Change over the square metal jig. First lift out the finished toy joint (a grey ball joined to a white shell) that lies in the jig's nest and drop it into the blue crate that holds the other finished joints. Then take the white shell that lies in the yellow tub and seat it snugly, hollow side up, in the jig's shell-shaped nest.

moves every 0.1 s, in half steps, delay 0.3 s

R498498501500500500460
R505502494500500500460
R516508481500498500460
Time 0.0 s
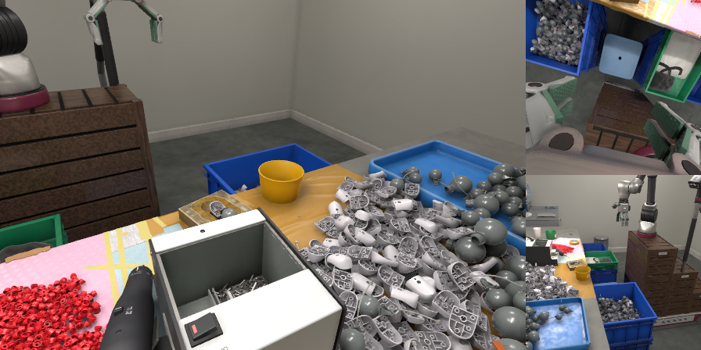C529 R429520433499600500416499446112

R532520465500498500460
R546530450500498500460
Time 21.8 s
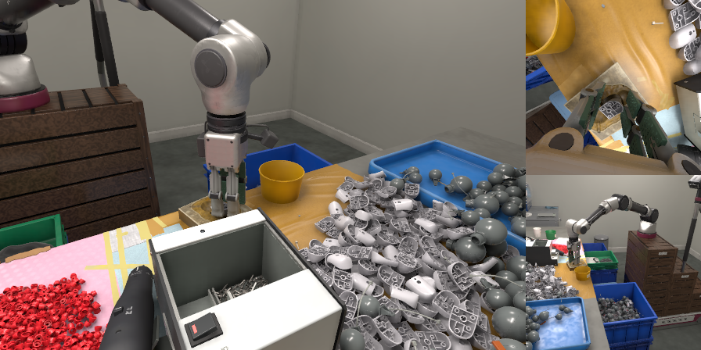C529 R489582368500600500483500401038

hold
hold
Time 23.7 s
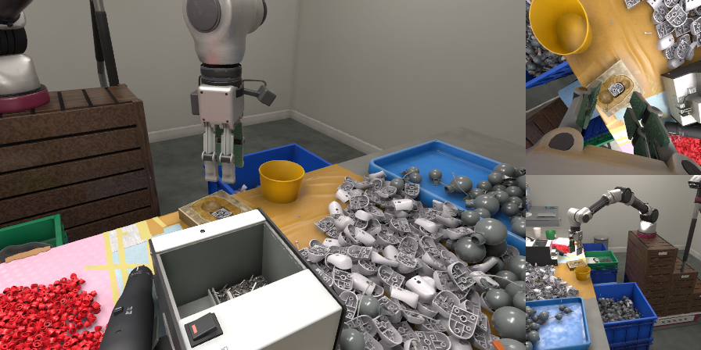C529 R487562371500600500483500401057

R498486504
hold
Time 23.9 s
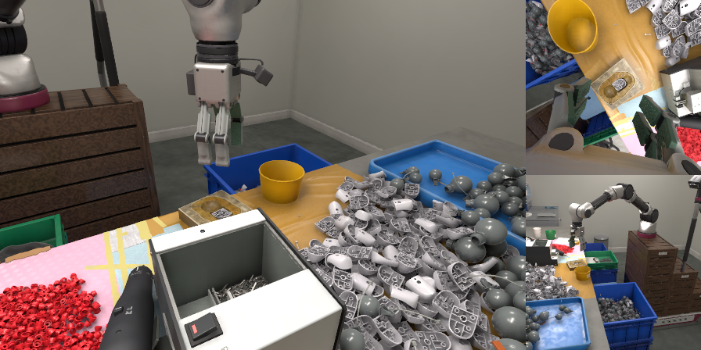C529 R485555373500600500483500401080

hold
hold
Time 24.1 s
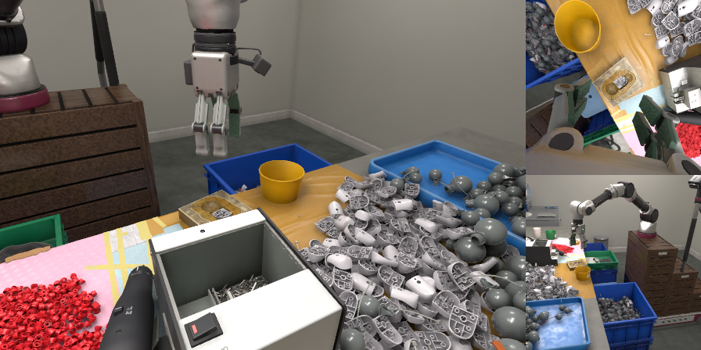C529 R485553374500600500483500401080

hold
hold
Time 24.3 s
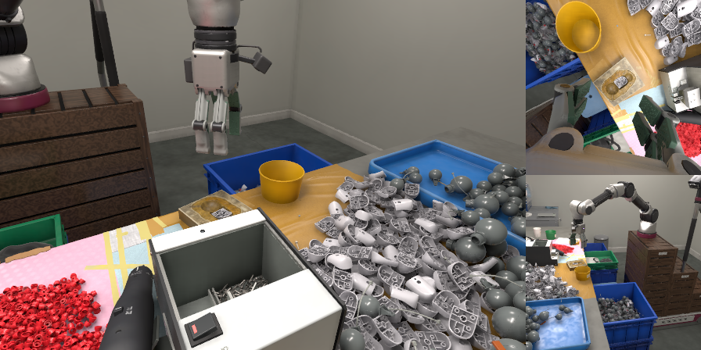C529 R485552374500600500483500401080

hold
hold
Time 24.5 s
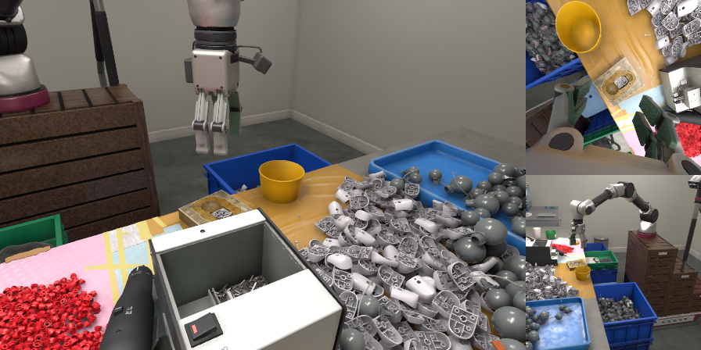C529 R485552374500600500483500401080

hold
hold
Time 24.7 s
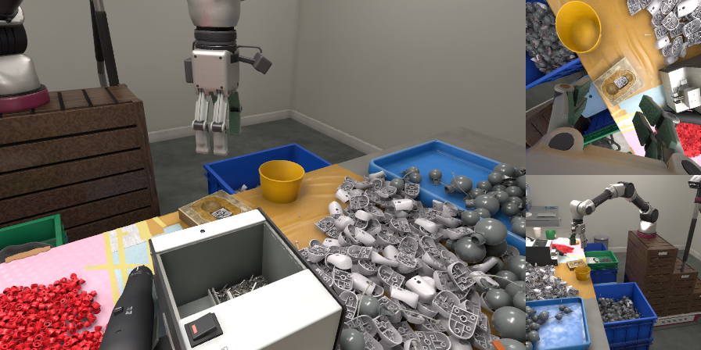C529 R485552374500600500483500401080

hold
hold
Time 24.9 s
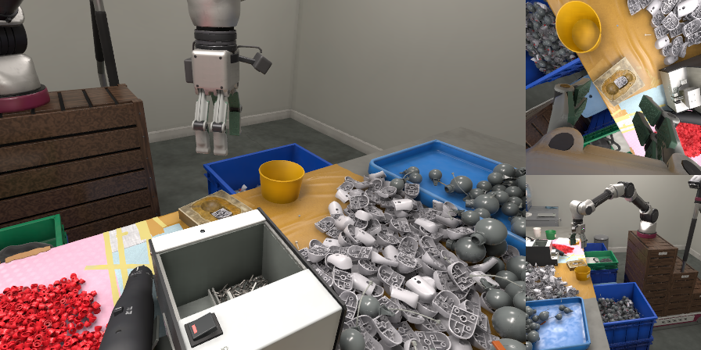C529 R485552374500600500483500401080

done
